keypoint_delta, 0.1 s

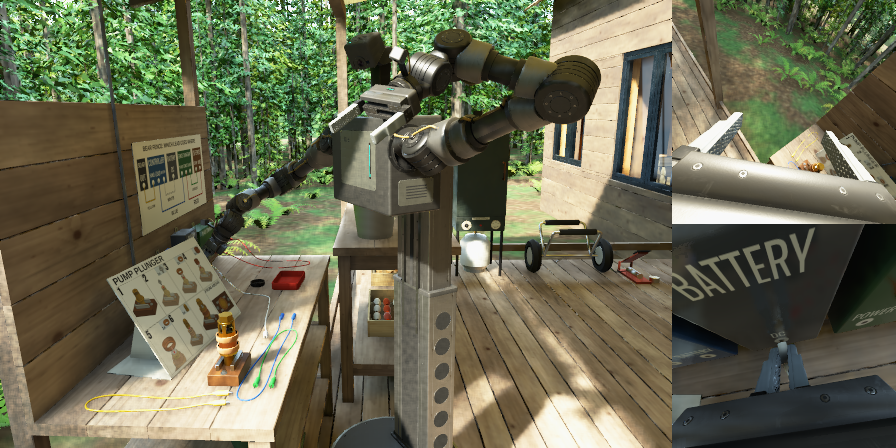R -537 542 1765, -64 76 5, 8 0 100, 12. L 35 33 907, -73 50 -48, -61 -15 78, 110. Base. Camera 1471, -1 23 97, 100 3 0

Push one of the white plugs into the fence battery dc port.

R482500502499498511498498489 L497500500501501500501500500 B500500500
